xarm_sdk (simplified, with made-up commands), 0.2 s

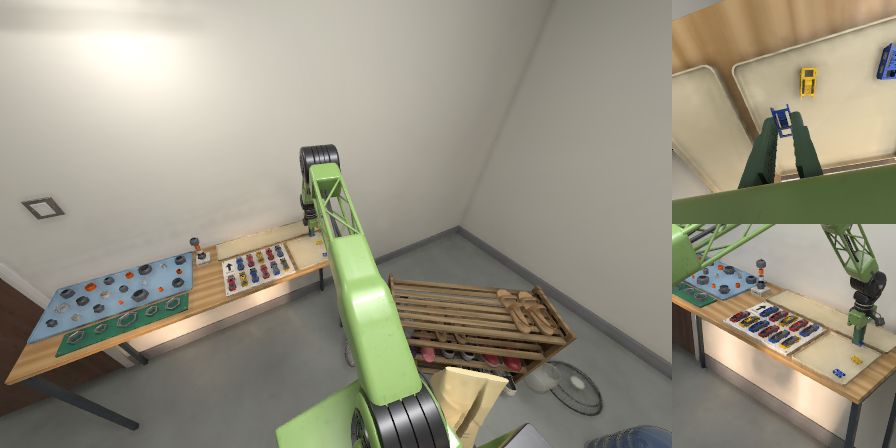R 1008 -184 52, 1 0 -100, -100 1 -1, 19. Base. Camera 16 155 931, 71 -36 -61, -45 -89 0
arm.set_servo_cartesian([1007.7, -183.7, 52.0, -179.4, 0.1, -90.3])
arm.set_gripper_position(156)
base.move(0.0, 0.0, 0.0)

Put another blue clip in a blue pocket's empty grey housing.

arm.set_servo_cartesian([983.9, -133.5, 59.0, -179.8, 0.3, -106.8])
arm.set_gripper_position(124)
